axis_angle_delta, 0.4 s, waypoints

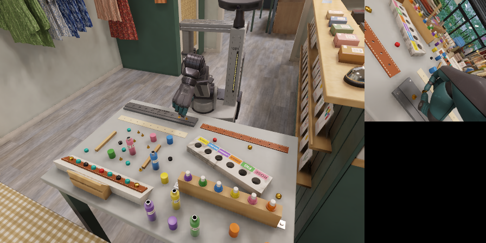R 543 43 38, 0 -19 -98, 100 6 -1, 0, tips 17 37 104, 19 56 104, 7 32 73, -8 29 67, -17 30 59. Base. Camera 1221 309 581, -73 -29 -62, -34 94 -5

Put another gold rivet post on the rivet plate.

position: -1.7 -7.0 -0.2; rotation: -0.28 -0.03 -0.96 8.2; thumb: 0.0 0.3 -0.3; index: 0.1 -0.4 -0.2; middle: 0.0 0.1 0.1; ring: 0.0 0.0 -0.2; little: 0.1 0.0 0.1
base: 0.0 0.0 0.0
